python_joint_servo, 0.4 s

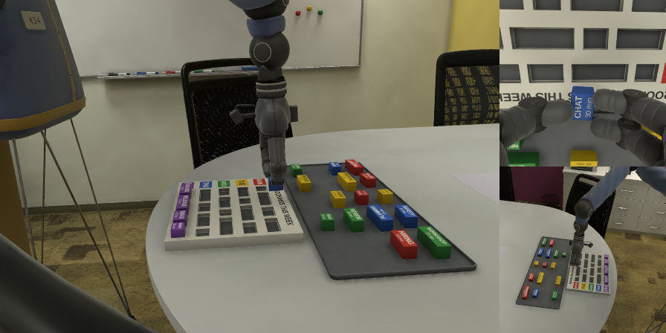R joints 107 42 -122 112 -63 3 64, 714 -235 74, 4 6 -100, -5 100 6, 17, tips 0 -21 159, 15 19 159, -15 18 160. Torso joints 638. Base. Camera 691 -1073 359, -4 96 -29, 100 3 -3
arm.servo_j([1.866, 0.740, -2.131, 1.957, -1.095, 0.053, 1.122])
arm.gripper.move(0.017)
arm.move_thumb(0.000, -0.021, 0.159)
arm.move_index(0.015, 0.019, 0.159)
arm.move_middle(-0.015, 0.018, 0.160)
torso.move(0.638)
base.move(0.000, 0.000, 0.000)

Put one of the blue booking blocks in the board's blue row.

arm.servo_j([1.914, 0.857, -2.195, 2.031, -1.074, 0.094, 0.434])
arm.gripper.move(0.002)
arm.move_thumb(0.000, -0.018, 0.157)
arm.move_index(0.015, 0.018, 0.159)
arm.move_middle(-0.015, 0.016, 0.159)
torso.move(0.639)
